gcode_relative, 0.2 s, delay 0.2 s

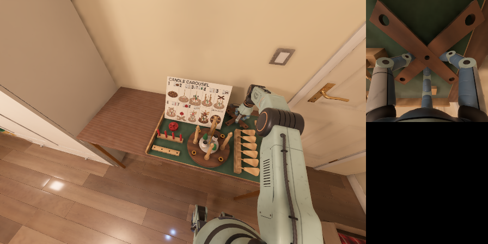R 674 -35 40, 0 0 -100, 87 -50 0, 38, tips 0 -34 146, 30 18 146, -10 6 146. Base. Camera 44 228 743, 57 15 -81, 25 -97 0

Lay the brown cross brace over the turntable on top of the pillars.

G91 G1 X-18.7 Y-2.1 Z35.1 A-0.1 B0.4 C1.9 S23.0
